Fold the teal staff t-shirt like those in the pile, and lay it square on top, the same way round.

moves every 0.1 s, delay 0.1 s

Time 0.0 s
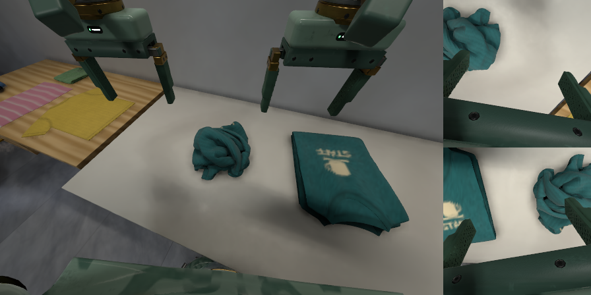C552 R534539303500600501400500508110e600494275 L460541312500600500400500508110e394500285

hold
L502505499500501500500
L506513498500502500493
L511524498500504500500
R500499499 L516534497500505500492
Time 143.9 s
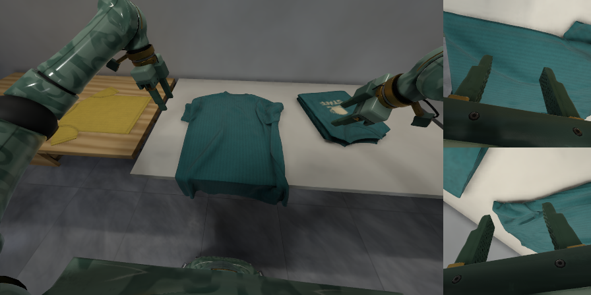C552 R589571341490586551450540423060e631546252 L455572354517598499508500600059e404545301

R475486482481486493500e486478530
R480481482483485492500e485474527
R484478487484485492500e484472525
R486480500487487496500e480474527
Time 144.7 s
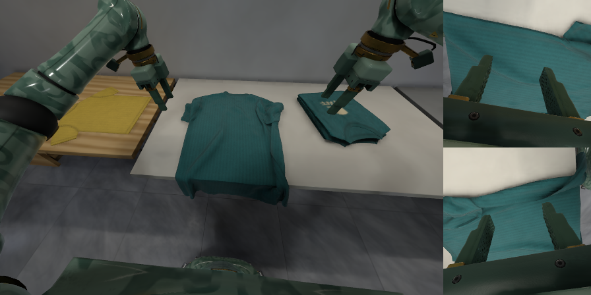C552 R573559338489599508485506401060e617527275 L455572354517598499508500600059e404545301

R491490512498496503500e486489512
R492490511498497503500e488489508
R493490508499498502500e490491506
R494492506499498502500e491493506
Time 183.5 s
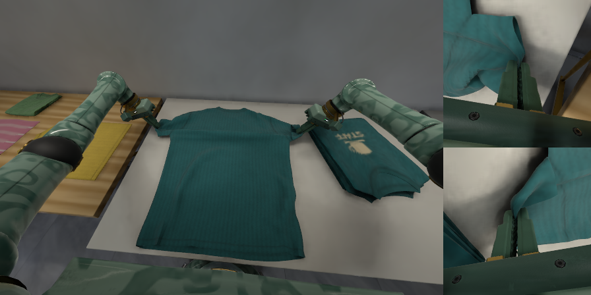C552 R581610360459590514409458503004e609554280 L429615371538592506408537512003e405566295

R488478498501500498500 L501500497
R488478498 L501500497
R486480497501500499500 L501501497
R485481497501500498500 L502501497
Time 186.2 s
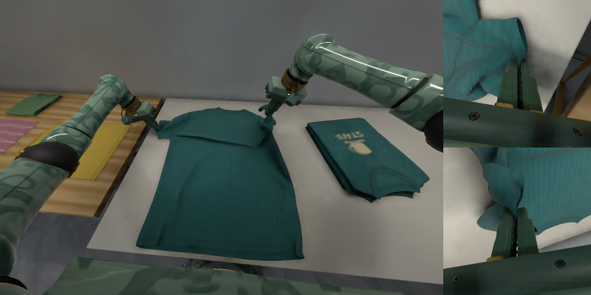C552 R542584359475595519403474503004e598538290 L430616368538592506408537512003e403569293

R512501498499500502500
R518502498499500504500
R523503498500500505500 L501499500
R525505498500499506500 L500498501
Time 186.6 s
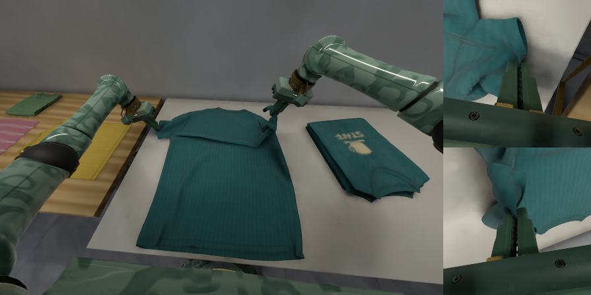C552 R547585359472594518404471503004e601539288 L430616368538592506408537512003e403569293

R525507498499499506500
R524509498499499506500 L500499500
R524509498500499506500 L500499501
R523510499500499506500
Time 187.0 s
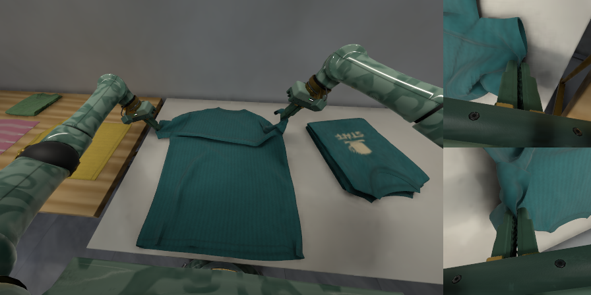C552 R558589358463591517407462502004e608543283 L430615369538592506408537512003e403568293

R523511500499499507500 L501499501
R522513500499499506500 L500500502
R521515500500500506500
R519516500500500505500 L500499501
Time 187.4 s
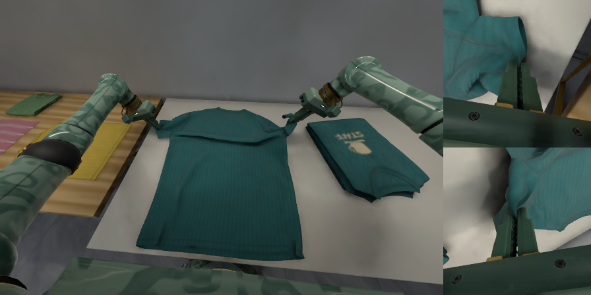C552 R568594358454588516411454501004e611548280 L430616370538592506408537512003e404568294

R518517500499499505500 L500499502
R517519501499500504500
R515521501499500504500 L500500502
R513521501500500504500 L500500502
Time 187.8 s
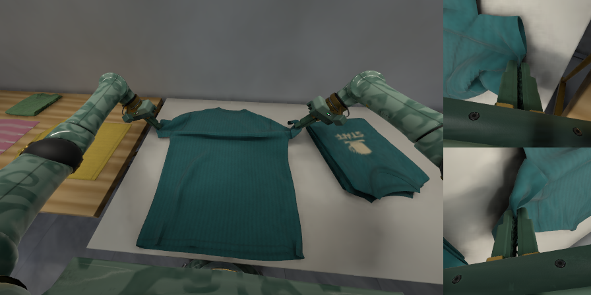C552 R576602359448584514415448501004e611552279 L430615371538592506408537512003e405567294

R512521501500500503500 L500500502
R510518501500500502500
R506512500500499502500 L500499501
R504506500 L500499500
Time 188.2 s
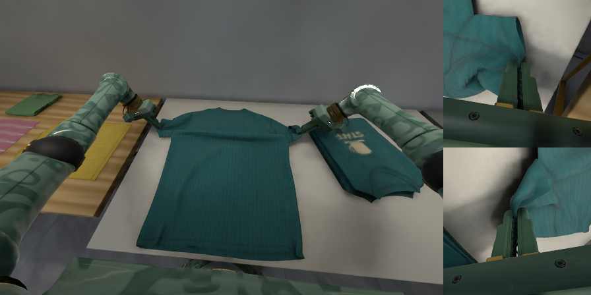C552 R581611360444582514418443501004e608557280 L430616372538592506408537512003e406567295

hold
hold
R500499499
R500499499500500500522 L500499500500500500523
R500498499 L500497500
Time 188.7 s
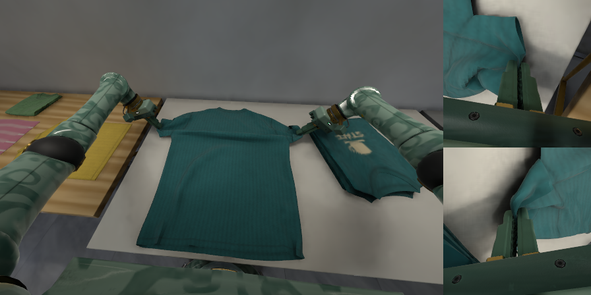C552 R581612360444582514418443500004e607558281 L430616372538592506408537512003e406567296

R501495499 L500495499
R504492499 L497493500
R508488499500500500510 L495490500500500500510
R512480499 L494480500
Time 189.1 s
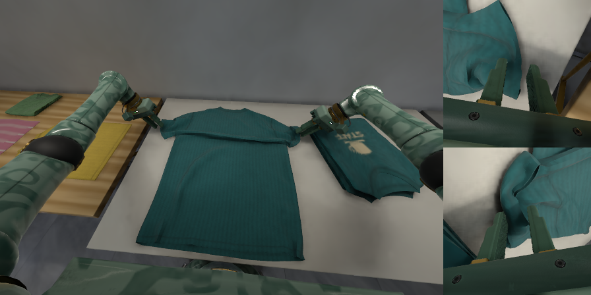C552 R582610360444582513418443500026e608557280 L430614372538592506408537512026e406566296

R514473499500500499503 L493472499500500500503
R510476499501501494500e511483496 L495470498501499502500
R505482500501502489503 L499473496501499505504
R503487500501502486500 L502475492500500506500
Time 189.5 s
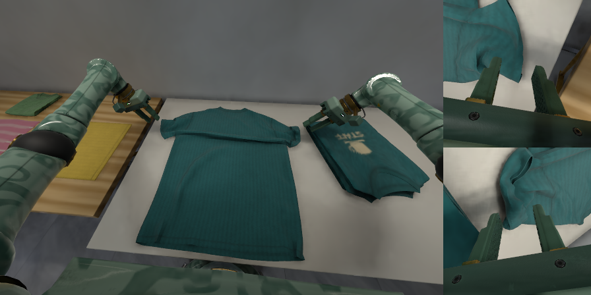C552 R587601359447583514416446501039e611552279 L427604372537593507407536511039e403562296

R502488500502502486504 L504475489500500506503
R500489500502502486500 L506477485500499506500
R500491500502502486503 L509478481500499506503
R497493501502502486500 L512480478500500506500
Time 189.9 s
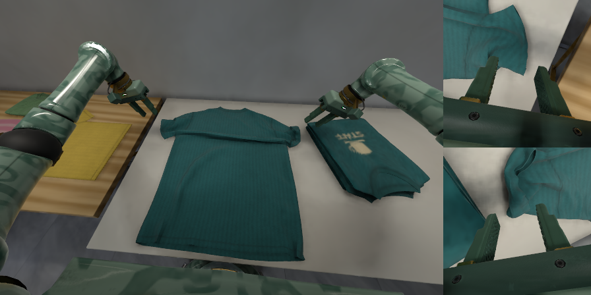C552 R588596359466592518406465503046e614546277 L429593367528596508404527511046e398559294

R496495501502502487500 L515482476500500505500
R495496501502501489500 L514487479500500504500
R496498500501501492500 L511491485500500503500
L506496492
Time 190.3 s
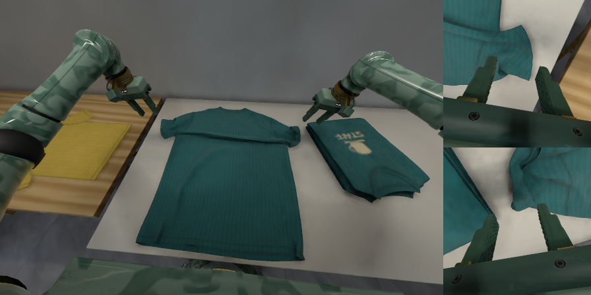C552 R586594360485596522402483505049e614543278 L434586358519598509402518510049e393557291

R499500499500500499500 L503499497499500500500
hold
L500499499
B499500500
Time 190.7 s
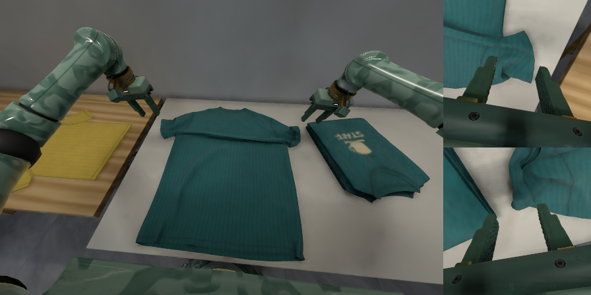C552 R585594360488597522401487505049e613542279 L436585356518598509402517510049e392556291

B491502500
B477505499
R499497497 B463509499
B453511499
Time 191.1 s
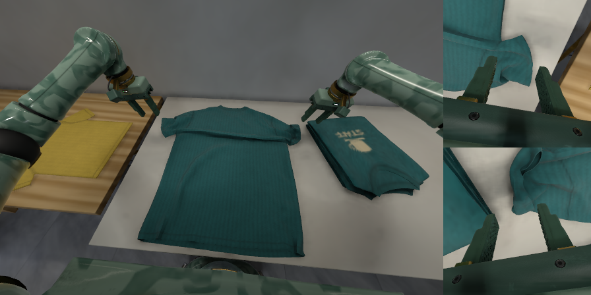C552 R585594359488597521401486505049e613542277 L436585355518598508402517510049e392556289

B450512498
B454510499
B464508499
B480505500
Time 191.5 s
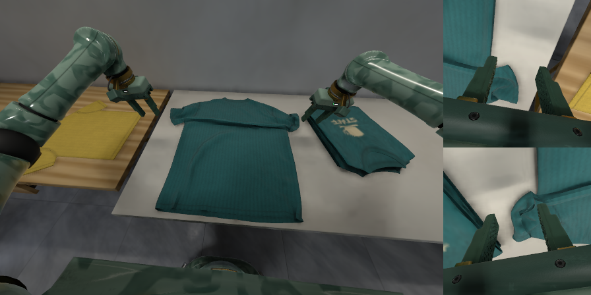C552 R586593360488597522401486505049e614543279 L436585356518598509402517510049e392556292

hold
hold
hold
hold
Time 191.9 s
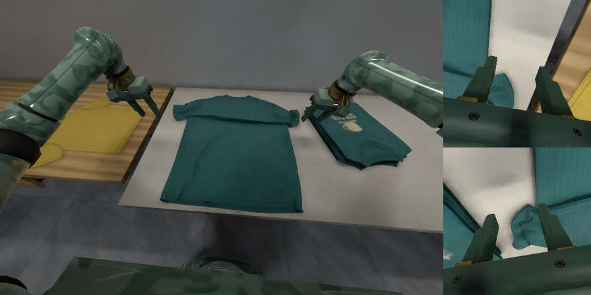C552 R586594360488597522401486505049e613542278 L436585355518598509402517510049e392556290

hold
hold
hold
hold
